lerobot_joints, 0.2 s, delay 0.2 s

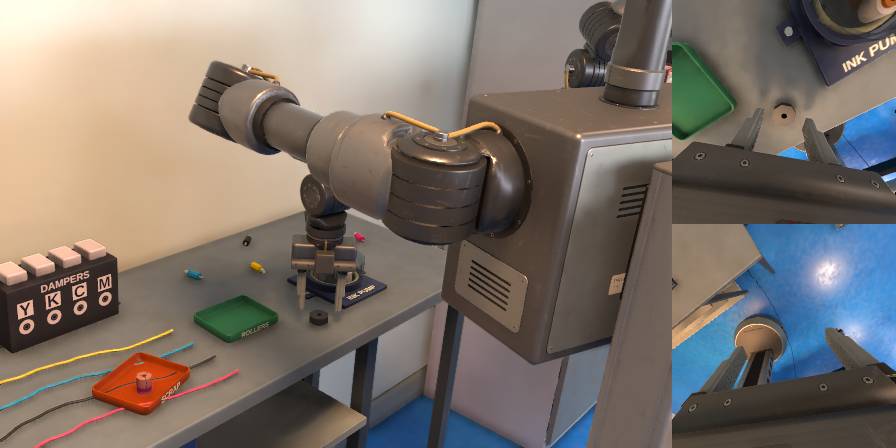R joints -34 142 25 126 -48 21 162, 426 -352 249, 0 0 -100, 0 -100 0, 110. L joints 93 16 -116 98 -65 -1 145, 501 133 42, 0 0 -100, -45 -89 0, 55. Torso joints 787. Base. Camera -562 768 700, 79 -49 -38, -50 -86 8
{"right_j1.pos": -33.7, "right_j2.pos": 142.5, "right_j3.pos": 24.9, "right_j4.pos": 126.2, "right_j5.pos": -48.0, "right_j6.pos": 21.1, "right_j7.pos": 161.6, "right_grip.pos": 100, "left_j1.pos": 92.8, "left_j2.pos": 15.7, "left_j3.pos": -115.8, "left_j4.pos": 98.1, "left_j5.pos": -65.0, "left_j6.pos": -0.8, "left_j7.pos": 144.8, "left_grip.pos": 50, "t1.pos": 787.3, "forward.pos": 0.0, "left.pos": 0.0, "turn_left.pos": 0.0}

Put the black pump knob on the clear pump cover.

{"right_j1.pos": -33.8, "right_j2.pos": 142.5, "right_j3.pos": 24.9, "right_j4.pos": 126.2, "right_j5.pos": -48.0, "right_j6.pos": 21.1, "right_j7.pos": 161.6, "right_grip.pos": 100, "left_j1.pos": 91.4, "left_j2.pos": 15.6, "left_j3.pos": -116.0, "left_j4.pos": 97.2, "left_j5.pos": -64.5, "left_j6.pos": -1.8, "left_j7.pos": 145.1, "left_grip.pos": 41, "t1.pos": 787.3, "forward.pos": 0.0, "left.pos": 0.0, "turn_left.pos": 0.0}
